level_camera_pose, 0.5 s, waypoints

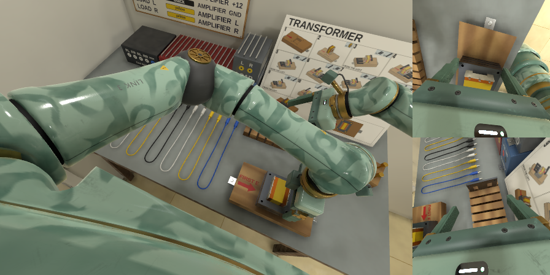R 247 465 346, -64 71 29, 42 0 91, 110. L 222 503 117, 0 100 0, -42 0 -91, 95. Base. Head 25 60. Camera 576, 0 86 51, 100 0 0
R562616337436571529542500591110 L556626279500600500458500409095 B500500500 E500500

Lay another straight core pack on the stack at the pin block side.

L555626279500600500458500409110 E501500
